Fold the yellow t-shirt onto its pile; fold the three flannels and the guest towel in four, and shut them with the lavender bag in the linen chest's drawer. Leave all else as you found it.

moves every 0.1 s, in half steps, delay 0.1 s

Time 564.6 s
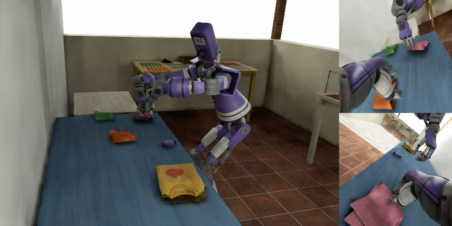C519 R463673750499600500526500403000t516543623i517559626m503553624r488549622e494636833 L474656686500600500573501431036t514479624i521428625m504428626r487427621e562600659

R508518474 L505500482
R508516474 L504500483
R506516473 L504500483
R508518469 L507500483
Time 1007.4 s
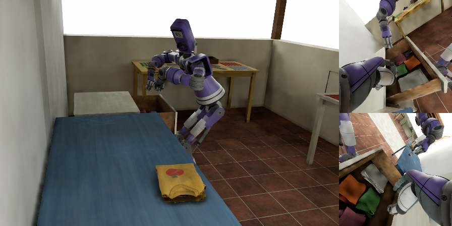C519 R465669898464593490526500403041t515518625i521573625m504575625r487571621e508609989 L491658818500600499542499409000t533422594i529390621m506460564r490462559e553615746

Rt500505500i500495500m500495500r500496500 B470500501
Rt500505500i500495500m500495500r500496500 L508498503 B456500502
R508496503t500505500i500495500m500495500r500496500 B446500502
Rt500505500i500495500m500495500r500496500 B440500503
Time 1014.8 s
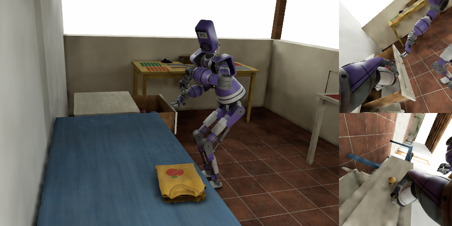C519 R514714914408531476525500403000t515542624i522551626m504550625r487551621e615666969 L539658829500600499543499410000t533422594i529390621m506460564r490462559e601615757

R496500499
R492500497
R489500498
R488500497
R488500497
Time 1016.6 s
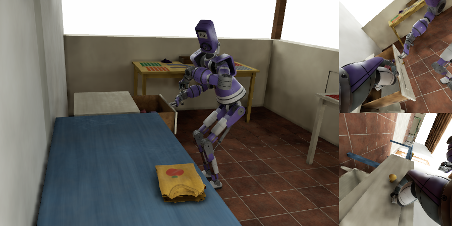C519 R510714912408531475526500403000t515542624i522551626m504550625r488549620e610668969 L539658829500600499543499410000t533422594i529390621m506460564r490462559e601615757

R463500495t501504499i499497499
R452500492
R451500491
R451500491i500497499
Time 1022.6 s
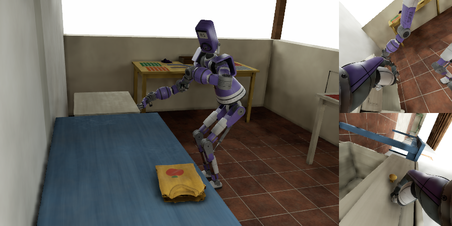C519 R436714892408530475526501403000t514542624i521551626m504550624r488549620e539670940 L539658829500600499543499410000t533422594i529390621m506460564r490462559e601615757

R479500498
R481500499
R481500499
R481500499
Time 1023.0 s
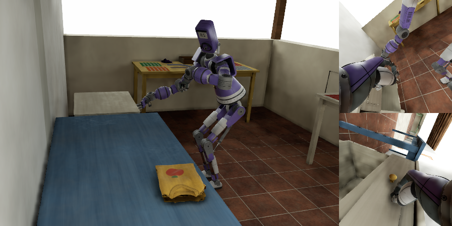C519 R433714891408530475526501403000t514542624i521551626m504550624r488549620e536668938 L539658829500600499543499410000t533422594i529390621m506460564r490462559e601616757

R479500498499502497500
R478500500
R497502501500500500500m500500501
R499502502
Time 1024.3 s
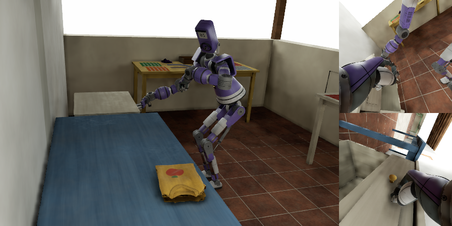C519 R435714892408530475526501403000t515541624i521551626m504549625r488551621e539670941 L538658829500600499543499410000t533422594i529390621m506460564r490462559e601615757

R540496512498500499500t500498499i500503500m500504500r500504501
R543496512t500500499i500503500m500503500r500503500
R544496513t500494500i500511501m500509500r500508500
R546496511501500498500t501489501i500511500m500513501r500508499
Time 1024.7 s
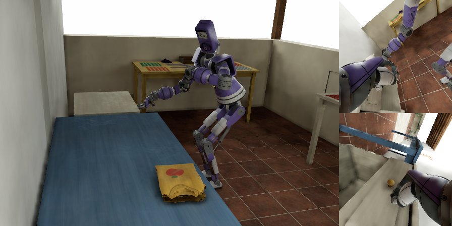C519 R442714894408531475526500403000t514539624i521550625m504552625r488553622e546673947 L539658829500600499543499410000t533422594i529390621m506460564r490462559e601616757

R546494511t501484500i500518500m500517500r500512500
R547492512499500497500t501483500i500519499m500518500r500515500
R546490514499500497500t500482500i500520500m500518500r500517501
R547488512501500496500t500482500i500519499m500518500r500520500
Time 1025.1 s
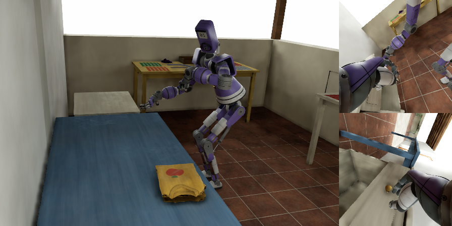C519 R453712897409533476526500403035t515522624i521572626m504572625r488569622e557674958 L539658829500600499543499410000t533422594i529390621m506460564r490462559e601616757

R550484512501500496500t500482500i500518500m500518500r500517501
R550482512502500494500t500482500i500518500m500518500r500519500e533486548
R549482513502500494500t500482499i500517499m500517500r500517499
R550480512503500492500t500486499i500513499m500514500r500516499
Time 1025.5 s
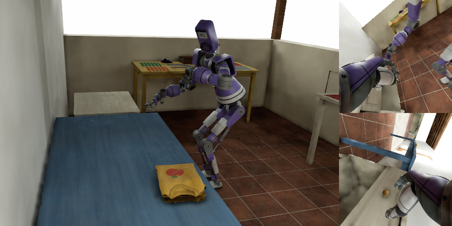C519 R464709899410537476525500403082t515499625i521596626m504596626r488593622e564671968 L539658829500600499543499410000t533422594i529390621m506460564r490462559e601616757

R551478510503498492500r500511499
R551476510501498491500r500506500
R548476510502500489500i500501500
R542478509502500489500
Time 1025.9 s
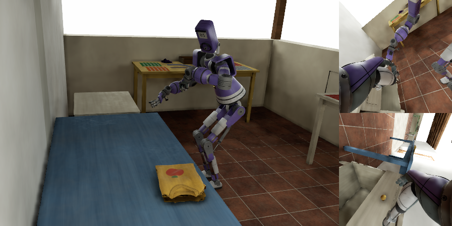C519 R475705902413543477526500403096t515488623i521606624m504606625r487607621e566662980 L539658829500600499543499410000t533422594i529390621m506460564r490462559e601616757

R534482506
R525486502501500496500
R512492501t500499500
R504498501
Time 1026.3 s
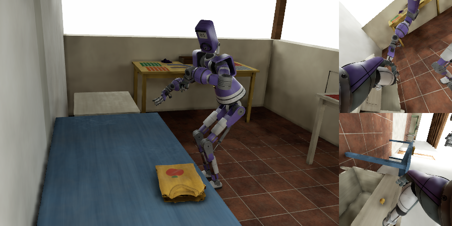C519 R482701903415547477525500403096t515488623i521606624m504606625r487607622e568658985 L539658829500600499543499410000t533422594i529390621m506460564r490462559e601616757

hold
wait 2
Lt499507508i499500501m500501504r500501501
Lt497528525i496502502m500499524r500504514
Lt491558531i494503502m499474552r499491545
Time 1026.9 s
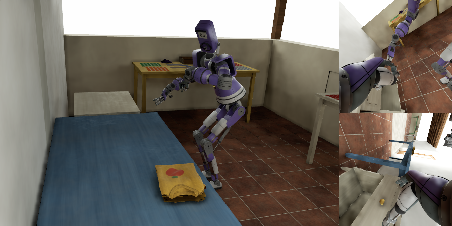C519 R482701903415547477526500403096t515487623i521606624m504606625r487607622e568658985 L539658829500600499543499410000t533423596i529390621m506460565r490462559e601616757

Lt487572522i494504502m498441554r498453560
Lt486562506m499443535r498435547
Lt490538496m500462509r499446518
Lt494518496m500481500r500474500
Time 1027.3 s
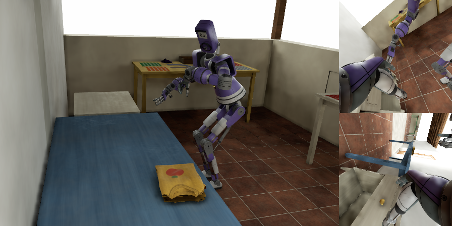C519 R482701903415547477526500403096t515488623i521606624m504606625r487607622e568658985 L539658829500600499543499410077t521495627i522394624m504412625r488425622e601616757

Li499500500r500486497
hold
hold
hold
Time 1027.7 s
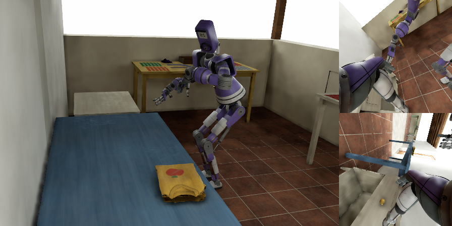C519 R482701903415547477526500403096t515488623i521606624m504606625r487607622e568658985 L539658829500600499543499410096t515512623i521394624m504394625r488394621e601616757

hold
hold
hold
hold
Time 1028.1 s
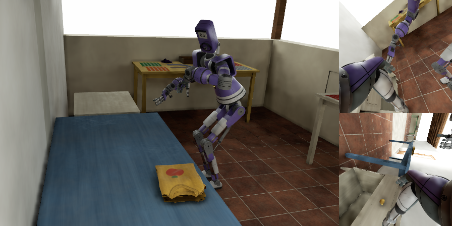C519 R482701903415547477526500403096t515488623i521606624m504606625r487607622e568658985 L539658829500600499543499410096t515512623i521394624m504394625r488393621e601616757

hold
hold
hold
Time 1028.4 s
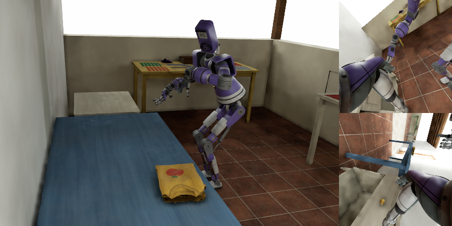C519 R482701903415547477526500403096t515488623i521606624m504606625r487607622e568658985 L539658829500600499543499410096t515512623i521394624m504394625r488393621e601616757

hold
hold
hold
hold
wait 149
done
